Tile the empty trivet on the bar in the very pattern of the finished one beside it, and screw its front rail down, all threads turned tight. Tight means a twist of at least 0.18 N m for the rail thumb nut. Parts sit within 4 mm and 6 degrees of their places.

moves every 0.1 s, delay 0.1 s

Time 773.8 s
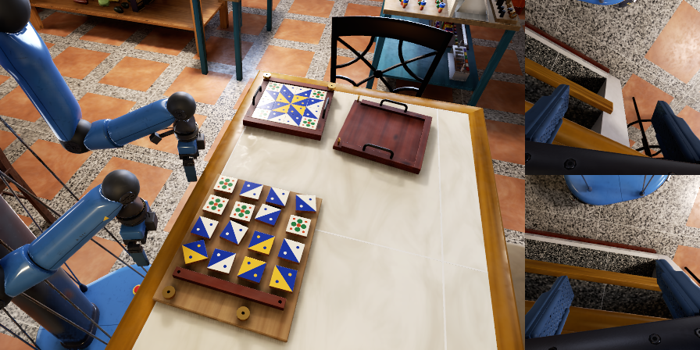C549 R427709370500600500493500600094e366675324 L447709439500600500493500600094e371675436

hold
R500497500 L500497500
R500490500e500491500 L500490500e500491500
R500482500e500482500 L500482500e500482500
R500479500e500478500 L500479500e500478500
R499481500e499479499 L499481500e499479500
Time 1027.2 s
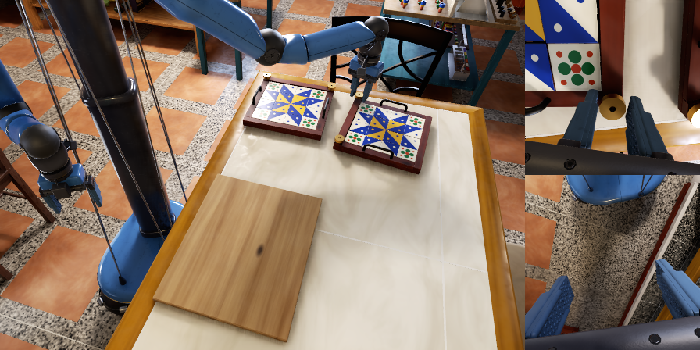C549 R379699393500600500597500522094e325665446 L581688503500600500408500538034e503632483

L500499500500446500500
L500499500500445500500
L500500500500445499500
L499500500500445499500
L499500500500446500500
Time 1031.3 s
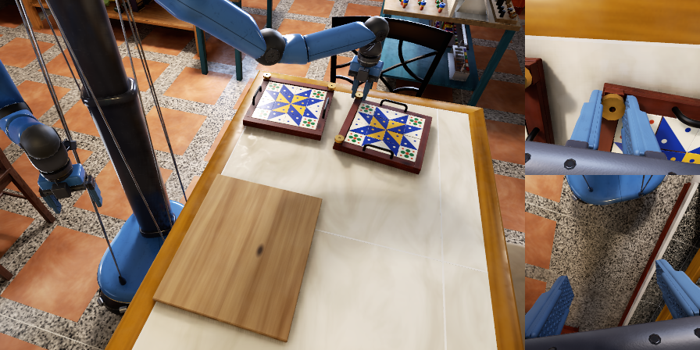C549 R379699393500600500597500522094e325665446 L581688503500600500587500451025e503632483

L500500500500543500500
L500500500500520500500
L500500500500505500500
hold
hold
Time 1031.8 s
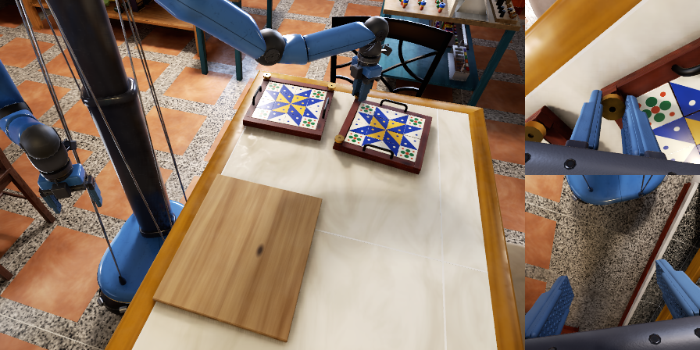C549 R379699393500600500597500522094e325665446 L581688503500600500544500410025e503632483

L500500500500500500510
L500500500500500500509
hold
hold
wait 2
L499499500500487500500
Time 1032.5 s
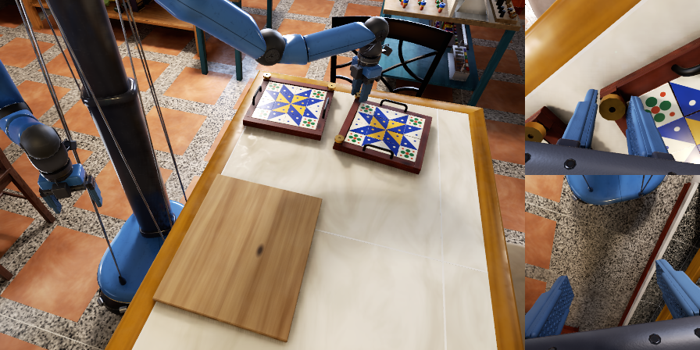C549 R379699393500600500597500522094e325665446 L581688503500600500544500410034e503632483

L499499500500465500500
L500500500500451500500
L500500500500446500500
L500500500500445500500
L500500500500446500500
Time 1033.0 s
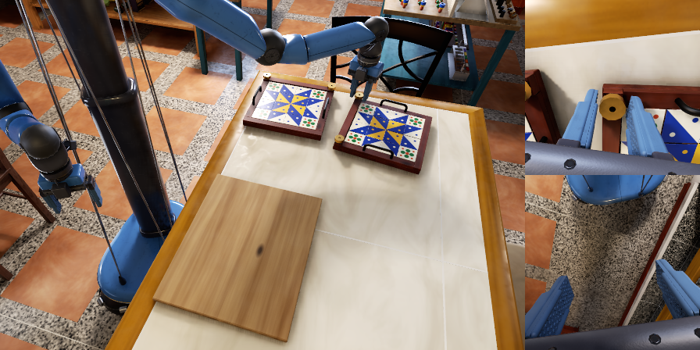C549 R379699393500600500597500522094e325665446 L581688503500600500594500465034e503632483

L500499500500446500500
L500499500500445500500
L500500500500445500500
L500500500500446500500
L500499500500446500500
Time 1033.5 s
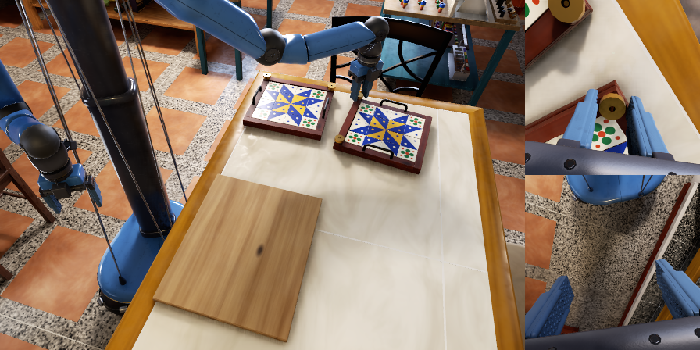C549 R379699393500600500597500522094e325665446 L581688503500600500578500562034e503632483

L500499500500445500500
L500500500500445500500
L499500500500445500500
L499500500500445500500
L500500500500446500500
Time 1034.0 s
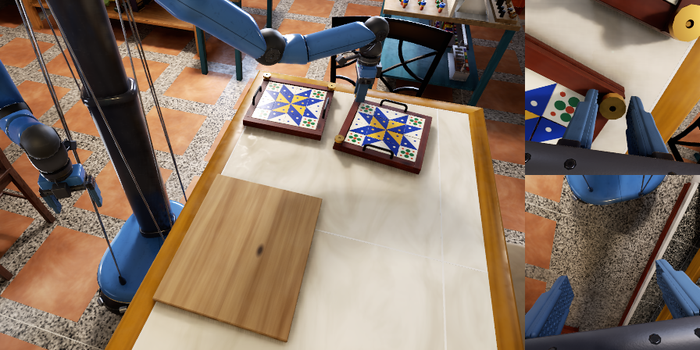C549 R379699393500600500597500522094e325665446 L581688503500600500496500600034e503632483

L500500500500446500500
L500499500500445500500
L500499500500445500500
L500499500500446500500
L500500500500446500500
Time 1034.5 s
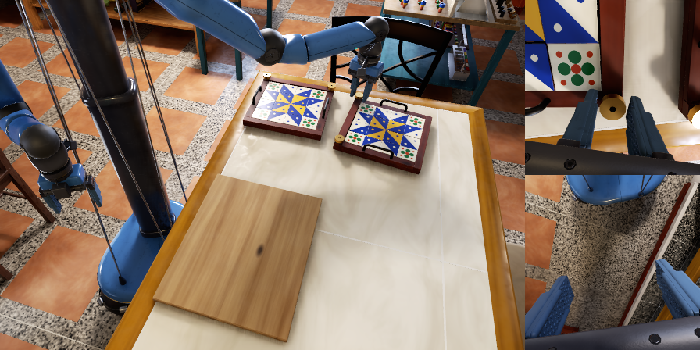C549 R379699393500600500597500522094e325665446 L581688503500600500408500539034e503632483

L500500500500445500500
L500500500500445500500
L500500500500446500500
L500500501500445500500
L499500501500445500500
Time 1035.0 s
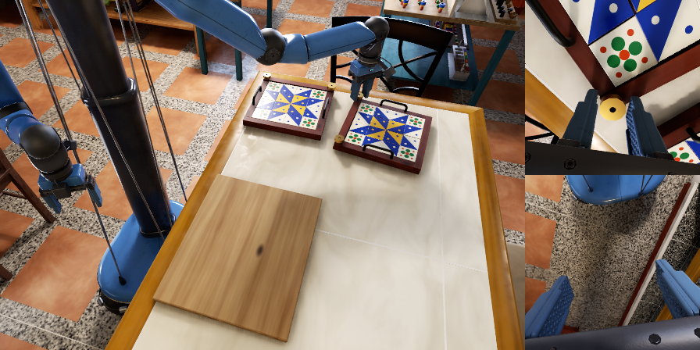C549 R379699393500600500597500522094e325665446 L581688503500600500419500441034e504632483

L499500500500458500500
L500500499500480500500
L500499500
L500499500
L500500500500500500483
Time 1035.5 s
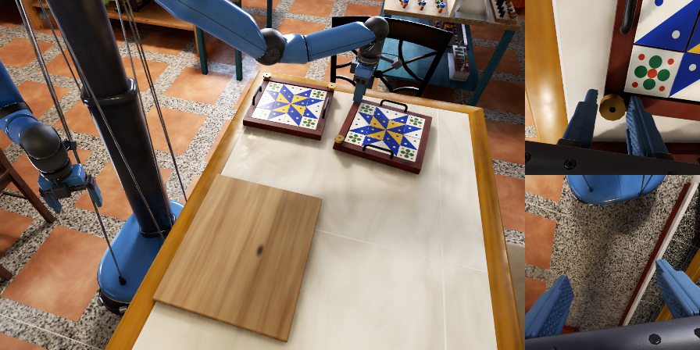C549 R379699393500600500597500522094e325665446 L581688503500600500457500410034e503632483

hold
hold
hold
hold
hold
L500499500500513500500
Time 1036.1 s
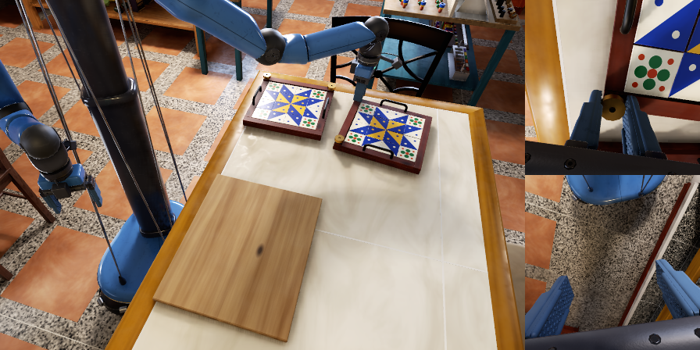C549 R379699393500600500597500522094e325665446 L581688503500600500457500410026e504632483

L500499500500535499500
L500499500500549499500
L500499500500553500500
L500499501500555500500
L500499501500555500500
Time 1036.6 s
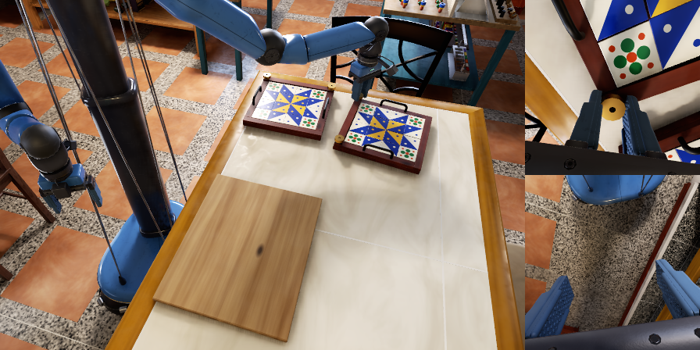C549 R379699393500600500597500522094e325665446 L581688503500600500407500463026e503632483

L500499500500555500500
L500499500500555500500
L500499500500554499500
L500499500500554499500
L500499500500555500500
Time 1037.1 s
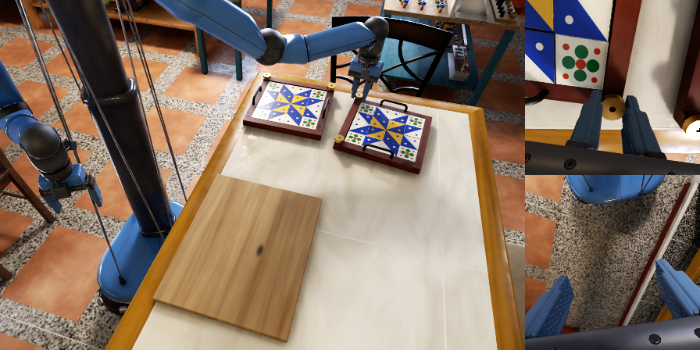C549 R379699393500600500597500522094e325665446 L581688503500600500415500552025e503632483

L500499500500555500500
L500499500500555500500
L500499500500555500500
L500499500500555500500
L500499500500554500500
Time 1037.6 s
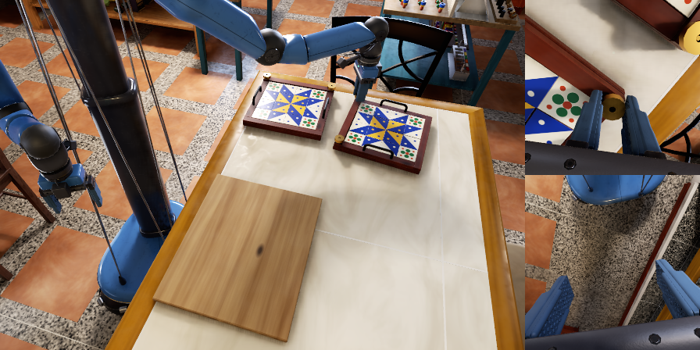C549 R379699393500600500597500522094e325665446 L581688503500600500512500599025e503632483

L500499500500554500500
L500499500500555500500
L500499500500555500500
L500499500500555500500
L500499500500555500500
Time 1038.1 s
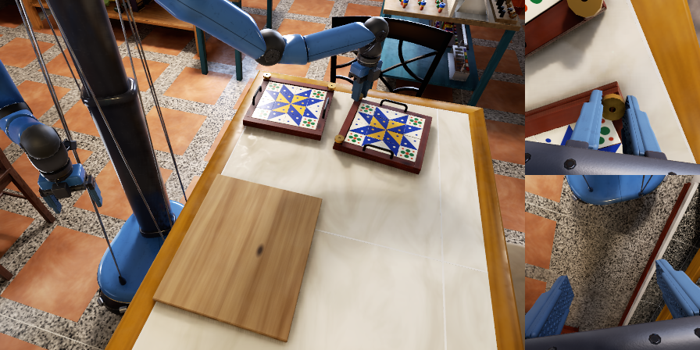C549 R379699393500600500597500522094e325665446 L581688503500600500591500541025e503633483

L500499500500555500500
L500499500500554500500
L500499500500555500500
L500499500500555500500
L500499500500554500500
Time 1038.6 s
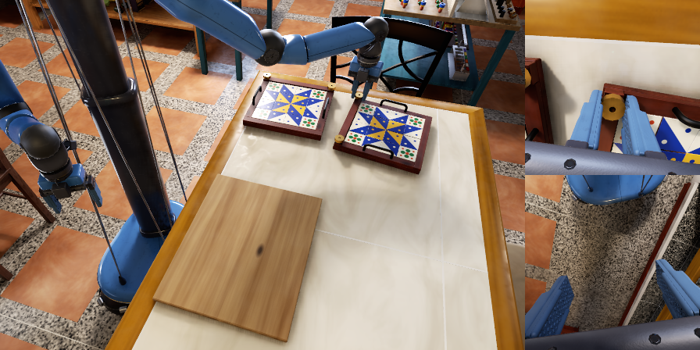C549 R379699393500600500597500522094e325665446 L581688503500600500587500451025e503633483

L500499500500542500500
L500499500500521500500
hold
hold
L500499500500500500510
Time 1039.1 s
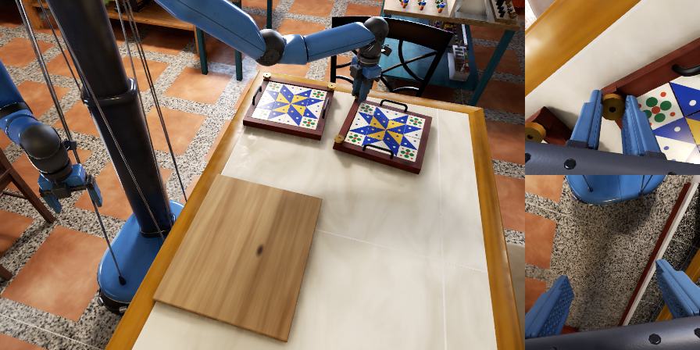C549 R379699393500600500597500522094e325665446 L581688503500600500544500410025e503633483

L500499500500500500509
hold
hold
hold
hold
L499500500500496500500
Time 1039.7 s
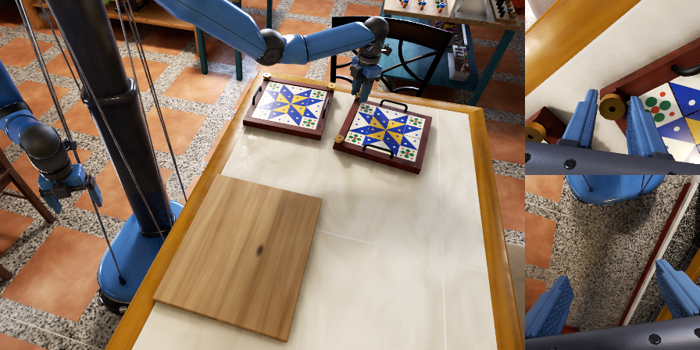C549 R379699393500600500597500522094e325665446 L581688503500600500544500410034e503633483

L499500500500477500500
L500500500500456500500
L500500500500447500500
L500500500500445500500
L500500500500445500500
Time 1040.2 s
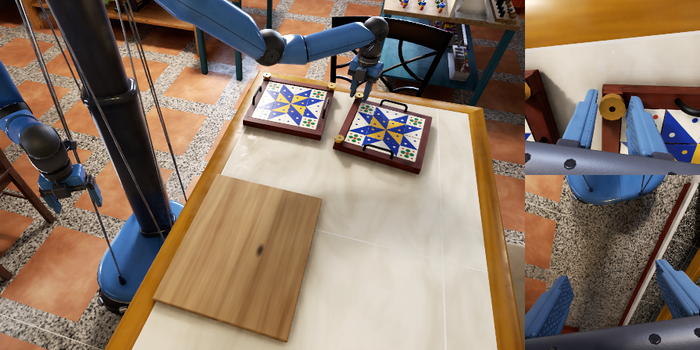C549 R379699393500600500597500522094e325665446 L581688503500600500594500465034e503633483

L500500500500445500500
L500499500500446500500
L500499500500446500500
L500500500500445500500
L499500500499445500500
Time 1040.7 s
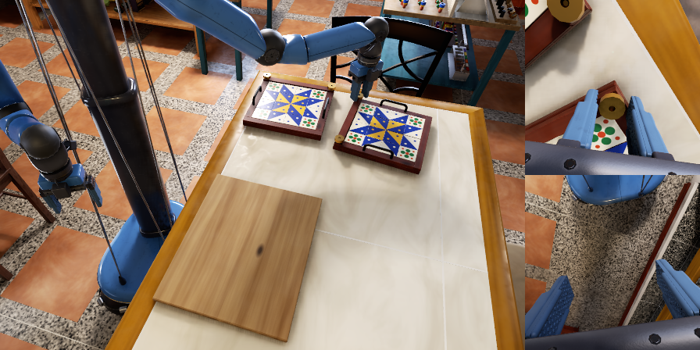C549 R379699393500600500597500522094e325665446 L581688503500600500578500563034e503632483

L499500500499445500500
L500500500500445500500
L500499500500445500500
L500499500500445500500
L500500500500445500500
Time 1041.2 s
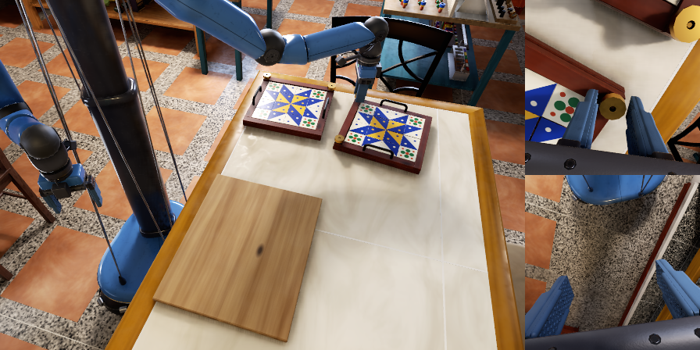C549 R379699393500600500597500522094e325665446 L581688503500600500496500600034e503633483

L500500500500446500500
L500500500500446500500
L500499500500445500500
L500499500500445500500
L500500500500445500500
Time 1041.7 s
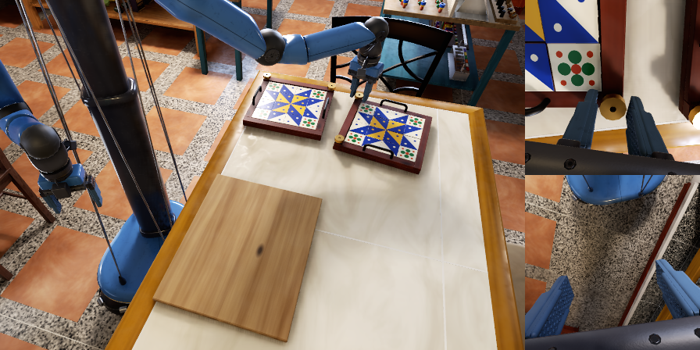C549 R379699393500600500597500522094e325665446 L581688503500600500407500538034e503632483

L499500500500445500500
L499500500500445500500
L500500501500445500500
L500499501500445499500
L500499500500445499500
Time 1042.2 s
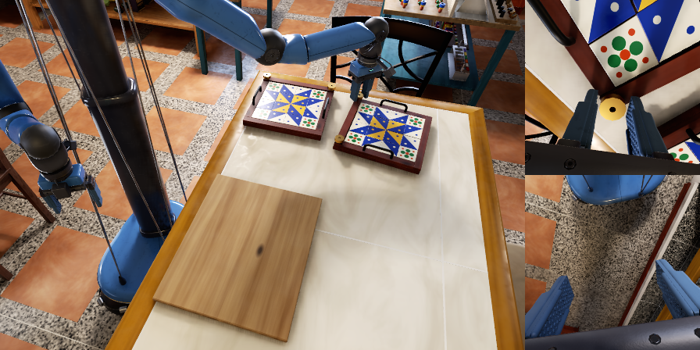C549 R379699393500600500597500522094e325665446 L581688503500600500421500439034e503633483

L500500500500450500500
L500500500500469500500
L500500500500489500500
hold
L500499500500500500483
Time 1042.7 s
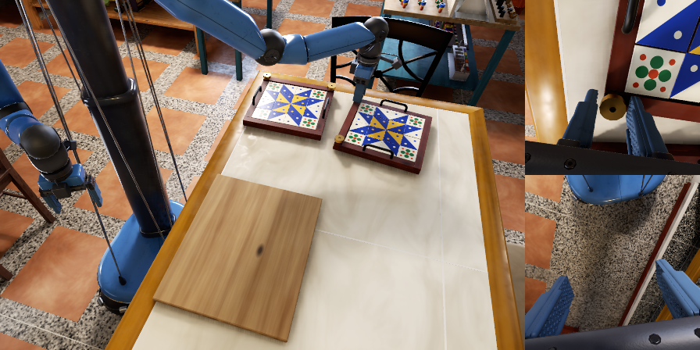C549 R379699393500600500597500522094e325665446 L581688503500600500458500409034e503632483

hold
hold
hold
hold
hold
L500500500500504500500
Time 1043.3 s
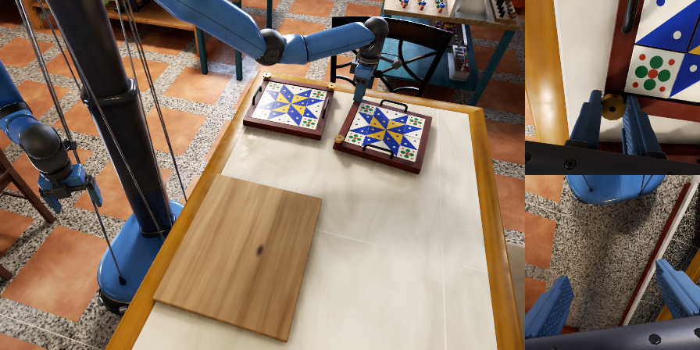C549 R379699393500600500597500522094e325665446 L581688503500600500458500409026e503632483

L500500500500523500500
L500500500500543500500
L500500500500553500500
L500500500500555500500
L500500500500555500500
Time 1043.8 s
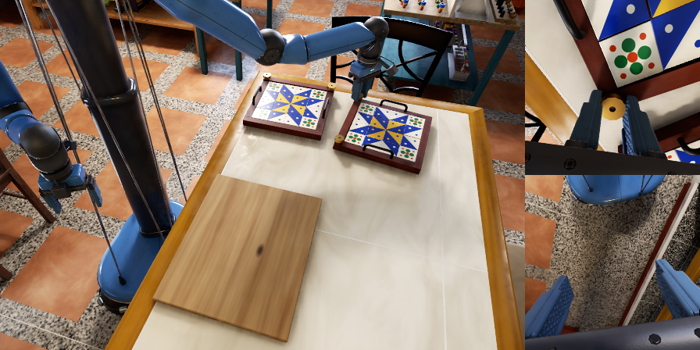C549 R379699393500600500597500522094e325665446 L581688503500600500407500462026e503633483

L500500500500554500500
L500500500500555500500
L500500500500555500500
L500500500500555500500
L500500500500555500500
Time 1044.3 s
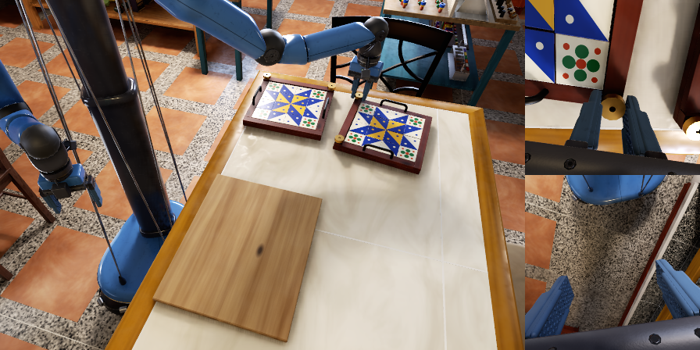C549 R379699393500600500597500522094e325665446 L581688503500600500414500552026e503633483

L500500500500555500500
L500500500500555500500
L500500500500554500500
L500500500500555500500
L500500500500555500500
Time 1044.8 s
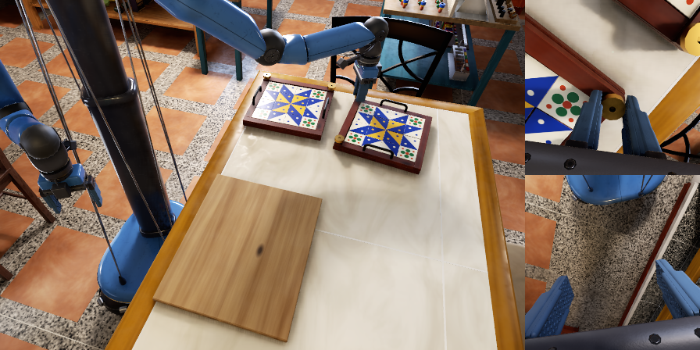C549 R379699393500600500597500522094e325665446 L581688503500600500511500599026e503633483

L500500500500555500500
L500500500500555500500
L500500500500555500500
L500500500500555500500
L500500500500555500500
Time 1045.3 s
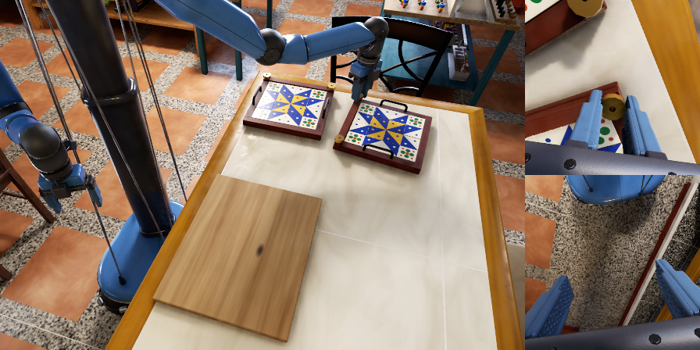C549 R379699393500600500597500522094e325665446 L581688503500600500591500540026e503632483

L500500500500554500500
L500500500500555500500
L500500500500555500500
L500500500500555500500
L500500500500555500500
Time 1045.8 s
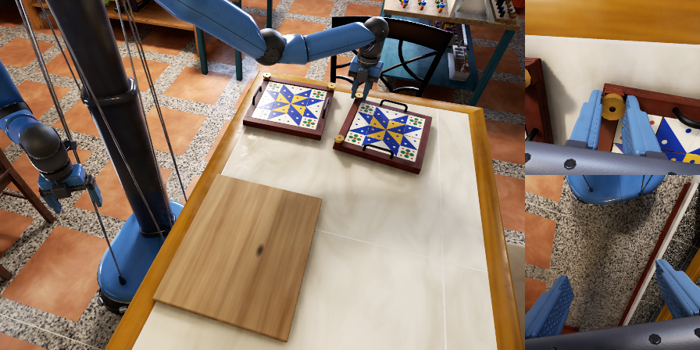C549 R379699393500600500597500522094e325665446 L581688503500600500587500451026e503632483

L500500500500551500500
L500500500500532500500
hold
hold
L500500500500500500500
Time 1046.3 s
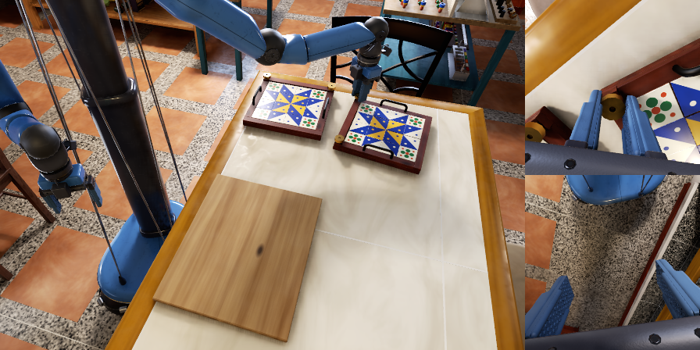C549 R379699393500600500597500522094e325665446 L581688503500600500545500410026e503632483

hold
L500500500500500500510
L500500500500500500508
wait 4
L500499500500496500500
L500499500500478500500
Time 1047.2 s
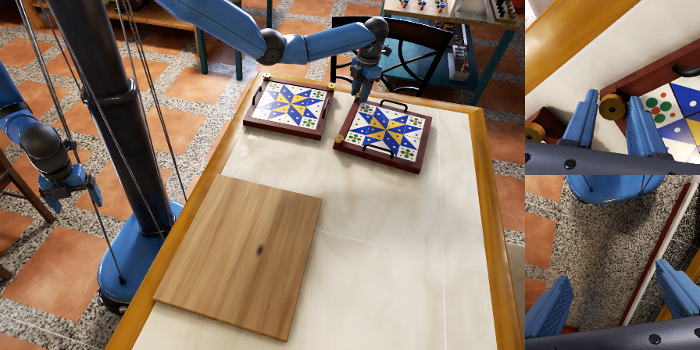C549 R379699393500600500597500522094e325665446 L581688503500600500547500412034e503632483

L500500500500459500500
L499500500500451500500
L499500500500449500500
L500500500500448500500
L500499500500448500500
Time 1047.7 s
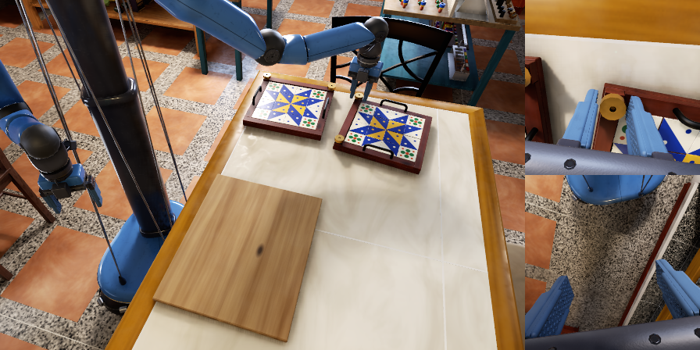C549 R379699393500600500597500522094e325665446 L581688503500600500598500480034e503633483

L500499500500449500500
L500500500500449500500
L500500500500448500500
L500499500500448500500
L500499500500448500500
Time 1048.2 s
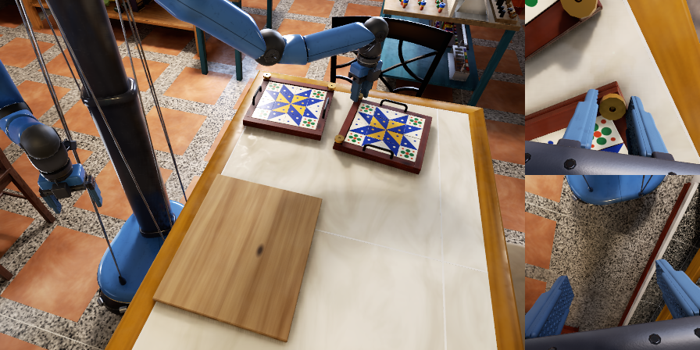C549 R379699393500600500597500522094e325665446 L581688503500600500571500570034e503633483

L500500500500449500500
L500500500500449500500
L500500500500448500500
L500499500500448500500
L500499500500449500500
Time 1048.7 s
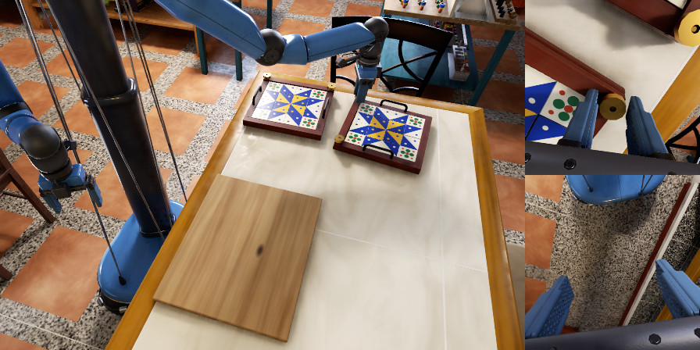C549 R379699393500600500597500522094e325665446 L581688503500600500482500598034e503633483

L500500500499449500500
L499500500499448500500
L499500501500448500500
L500500501500449500500
L500499500500449500500
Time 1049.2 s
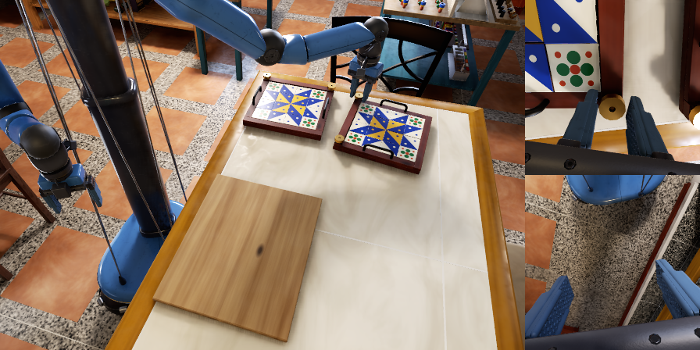C549 R379699393500600500597500522094e325665446 L581688503500600500408500540034e503633483

L500499500500448500500
L500500500500448500500
L500500500500452500500
L500500500500470500500
hold
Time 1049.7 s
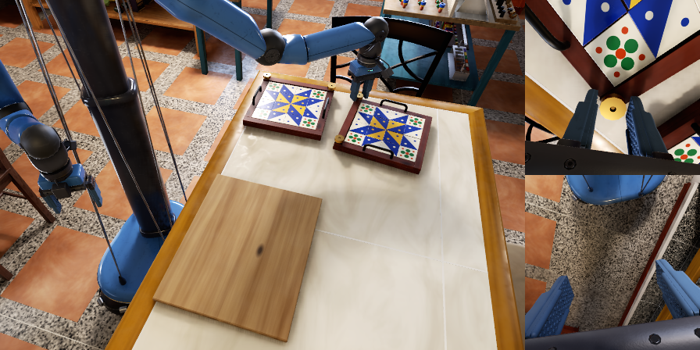C549 R379699393500600500597500522094e325665446 L581688503500600500409500458034e503632483

hold
L500499500500500500483
hold
hold
L499500500
hold
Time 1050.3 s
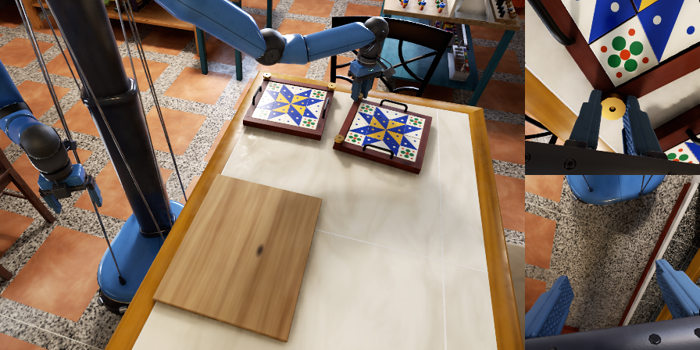C549 R379699393500600500597500522094e325665446 L581688503500600500410500457026e503632483

hold
L500500500500504500500
L500500500500521500500
L500500500500539500500
L500500500500548500500
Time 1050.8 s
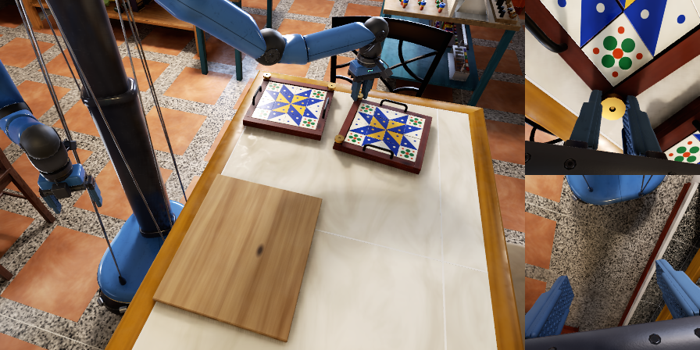C549 R379699393500600500597500522094e325665446 L581688503500600500401500486026e503632483

L500500500500549500500
L500500500500549500500
L500500500500549500500
L500500500500549500500
L500500500500549500500
